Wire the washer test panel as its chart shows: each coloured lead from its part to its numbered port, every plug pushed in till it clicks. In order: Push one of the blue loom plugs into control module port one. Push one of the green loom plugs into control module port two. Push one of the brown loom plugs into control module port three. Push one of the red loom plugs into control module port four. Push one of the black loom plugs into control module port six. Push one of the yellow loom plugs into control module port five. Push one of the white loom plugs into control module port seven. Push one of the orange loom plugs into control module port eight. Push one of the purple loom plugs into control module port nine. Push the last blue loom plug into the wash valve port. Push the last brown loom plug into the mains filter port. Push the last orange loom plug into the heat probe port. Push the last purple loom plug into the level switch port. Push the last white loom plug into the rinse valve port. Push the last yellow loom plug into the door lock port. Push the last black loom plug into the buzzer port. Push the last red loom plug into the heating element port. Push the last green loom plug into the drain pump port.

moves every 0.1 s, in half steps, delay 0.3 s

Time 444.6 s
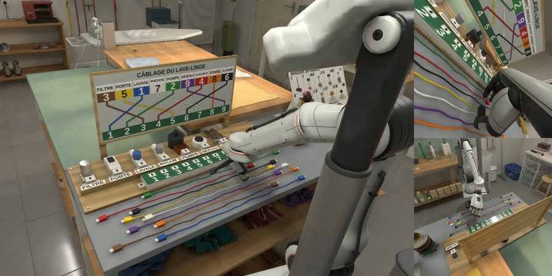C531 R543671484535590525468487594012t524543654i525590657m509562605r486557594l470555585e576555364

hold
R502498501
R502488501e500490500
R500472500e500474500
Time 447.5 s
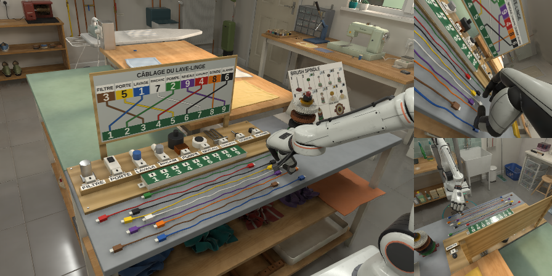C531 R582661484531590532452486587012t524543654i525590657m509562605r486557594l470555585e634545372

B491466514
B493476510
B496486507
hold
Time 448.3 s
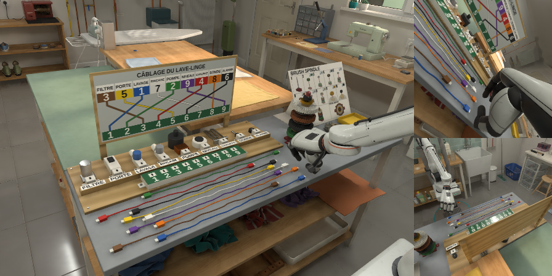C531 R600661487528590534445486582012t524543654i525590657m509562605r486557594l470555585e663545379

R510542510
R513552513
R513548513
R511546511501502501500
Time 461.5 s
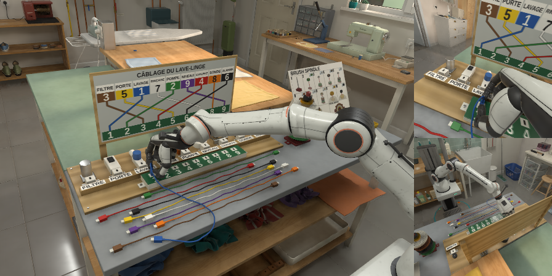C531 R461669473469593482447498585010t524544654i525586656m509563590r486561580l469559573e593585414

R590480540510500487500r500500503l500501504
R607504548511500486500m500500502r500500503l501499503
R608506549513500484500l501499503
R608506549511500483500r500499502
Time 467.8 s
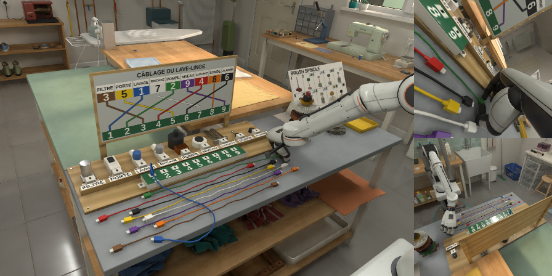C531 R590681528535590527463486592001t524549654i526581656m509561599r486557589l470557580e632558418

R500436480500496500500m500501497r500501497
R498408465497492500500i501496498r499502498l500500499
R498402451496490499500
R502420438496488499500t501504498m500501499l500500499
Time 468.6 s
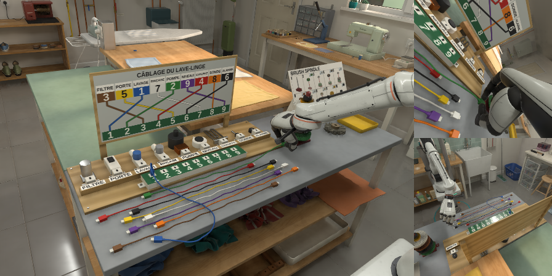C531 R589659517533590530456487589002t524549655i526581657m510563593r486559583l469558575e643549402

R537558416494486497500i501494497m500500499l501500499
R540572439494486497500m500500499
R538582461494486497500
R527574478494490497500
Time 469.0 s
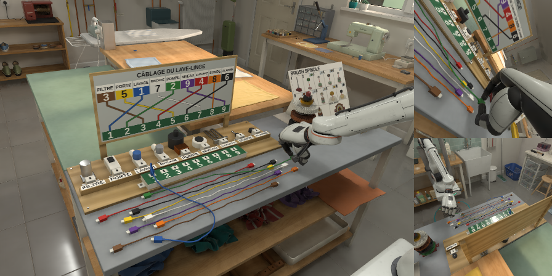C531 R595663495530590532445489583002t524549654i526581657m510564590r486561580l469559573e653545389

R514552488499494496500t501505498
R504530493513500484500t501506497
R497516494524502470500t501504498i501496498
R494508494529504461500t501503499i500497499m500500501
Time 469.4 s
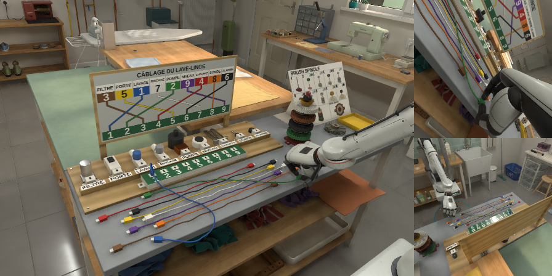C531 R601678487530590532438493578002t524549654i526581657m510564589r486561580l469559572e654545389

R494508494531504460500t501504499i500496499r499500500
R494510494532504459500t502505499i501495498
R496510496532504459500t502506498m500500499r500501500
R496512496532504459500i501494497
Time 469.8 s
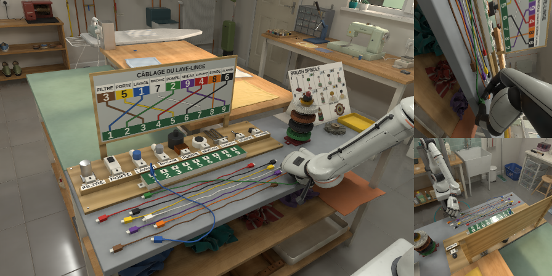C531 R602680487549574546438493578003t524548654i526581657m510564590r486561580l469559572e644547395

R499512496532504459500
R499512496533504457500t503506498
R500512497531504460500i501493497
R503510497519502474500
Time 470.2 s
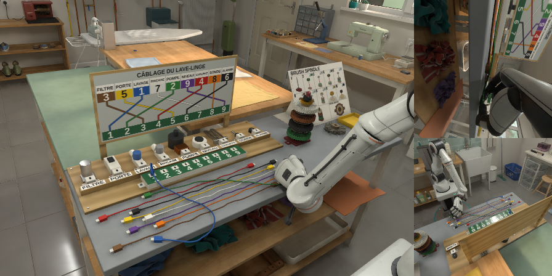C531 R601680487568544559438493578002t523549654i526581657m510564589r486561580l469559572e624555402

hold
hold
hold
R504484501494500497500t503509497i502491495m500500501
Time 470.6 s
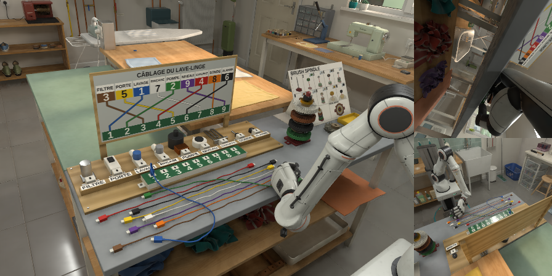C531 R601679487575522563438491578002t523549654i526581657m510564589r486561580l469559572e608566405

R504458501485498510500t503516493i503484491m500499502r500499501l501500501
R494444509479498522500t504524488i505478486
R472446520474498530500i505477486m499500500r499500500
R444454538472498534500t504525488m500501499l500500499
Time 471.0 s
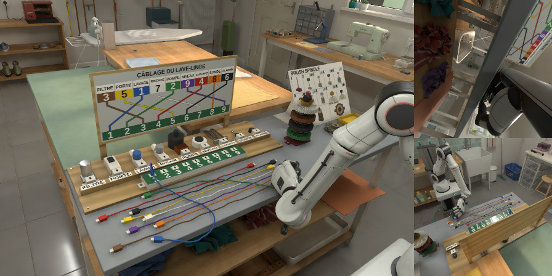C531 R601678487574526562438492578002t524549654i526581657m510564589r486561580l469559572e611563405

R417462551474500536500
R405470555474500533500r500501499
R405474555475500531500
R403472537476498536500
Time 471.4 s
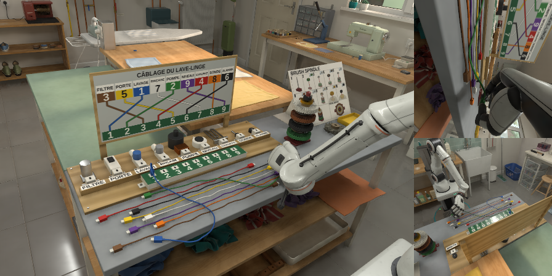C531 R594669491565551556438493578002t524549654i526580657m509564590r485561580l469559573e630552399

R404476504476498536500
R402476474476498536500
R400478456478500537500
R400480448478500537500
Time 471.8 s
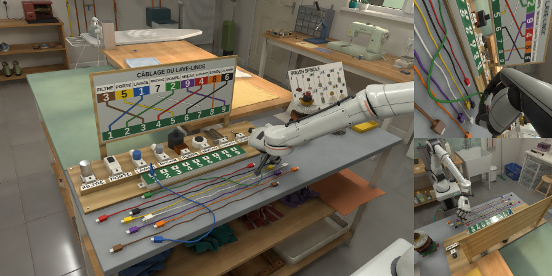C531 R571665502551575543441495580001t524550654i526581657m510564590r486561580l469559572e630553402

R403482448478500534500
R402482446475500534500
R400482445474498536500
R402484446475500534500
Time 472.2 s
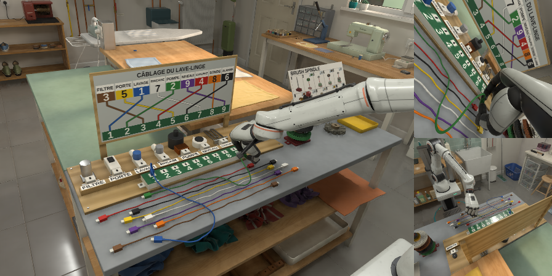C531 R548661493529591528442493581001t524550654i526581657m510564590r486561580l469559572e629553401

R402484446475500534500
R400484448475500534500
R406486453476500533500
R410492466482500527500
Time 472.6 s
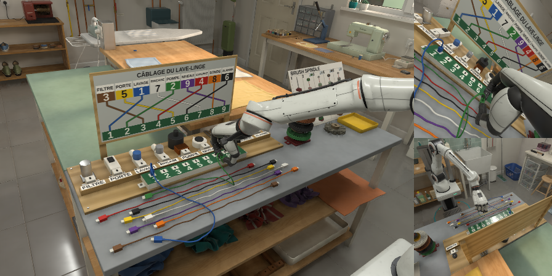C531 R522658480503599509444494583001t524550654i526581657m510564590r486561580l469559572e626554401

R416500483486500520500
R422508500492500514500
R434514514496500507500
R435516521
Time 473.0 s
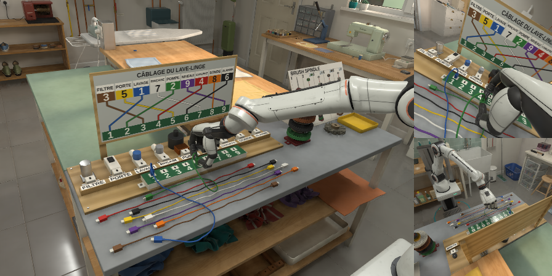C531 R499655471483598495446495584001t524550654i526581657m510564590r486561580l469559572e620558403

R435518526
R451516519
R479508507
hold
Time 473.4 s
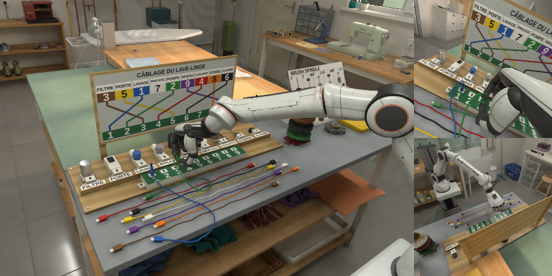C531 R483658475480598492446496584001t524550654i526581657m510564590r486561580l469559572e609566408

Rt503523488i505477486m500500499r500500499
Rt502519491i504481489m500501498r500501498l500501499
Rt502514493i503485492m500501497r500501497l500501498
Rt501511495i502488494r499501498l500501499
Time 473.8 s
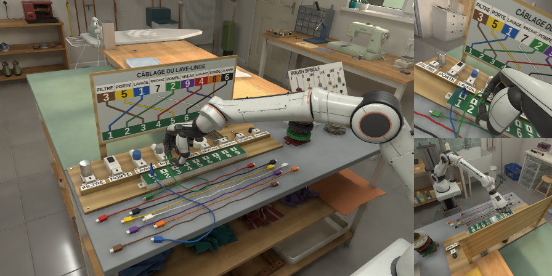C531 R478660477479597492446495584001t524550654i526581657m510564590r486561580l469559572e603572410

Rt502511495m500499500r499500500
Rl501500501
R494506503497502503500
R482518507496504504500
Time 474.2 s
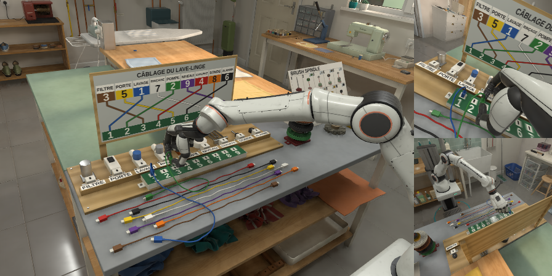C531 R478660476479597492446495584002t523549654i526581657m510565587r485562577l468560570e603572410

R475528509494506506500
R473528507494506506500
R480520506496506504500t502514494i503486492m500500501r500500501l501499501
R492514503497504503500t502516492i503483490
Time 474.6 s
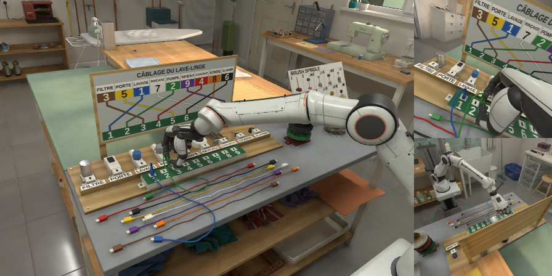C531 R475663477477597490448496585002t523549654i526581657m510564588r485562578l468560571e601574411

R499510501t502515493i503484491
R501508504t502511495i503488494r500500499
R501506504
R503506500
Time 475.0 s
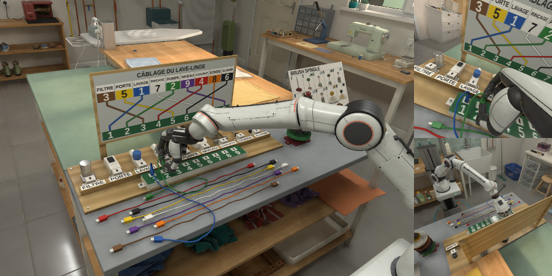C531 R471668478475596488451498587002t523549654i526581657m510564588r485562579l468559572e597580413

R503508497i501488494
R503512497
R503512497t502514494i502486492
Rt502516493i503484491
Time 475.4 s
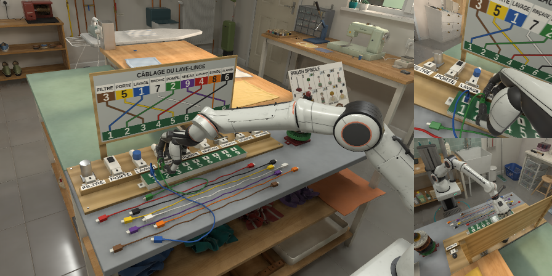C531 R471669479474596488451497587001t523550654i527581657m510564588r485561579l468559572e597580414

Rt503519491i504481489
Rt503521490i504479488
Rt504523489i505477486
Rt504524488i505476485
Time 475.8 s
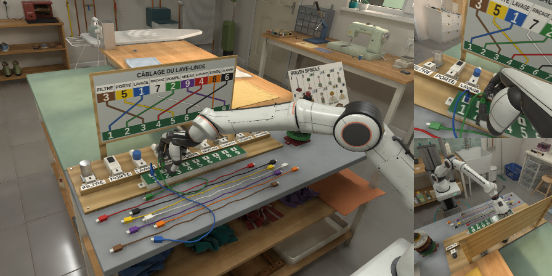C531 R471670479474596489451497587002t523549654i526581657m510564588r485561579l468559572e597581414

hold
R506508497499500501500
R506506497497498503500
R506510497497498503500
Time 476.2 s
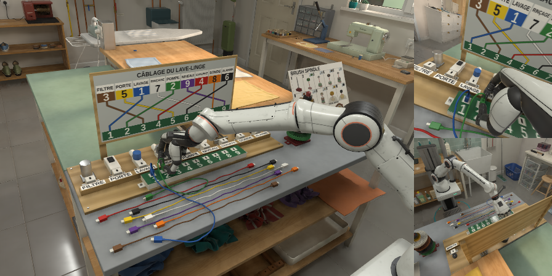C531 R471670479474596489451497587002t523549654i526581657m510564588r485561579l468559572e597581414

R504514496
R504520496
R504524496
R504528496
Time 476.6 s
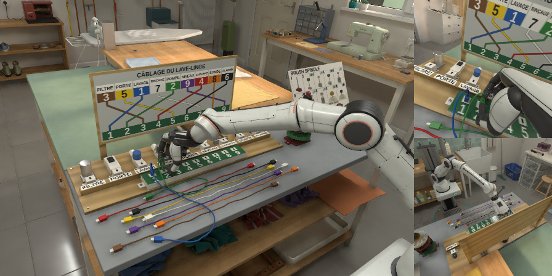C531 R471670479472595487450497587001t523550654i526581657m510564588r485561579l468559572e597580414

R504532496
R504532496
hold
hold
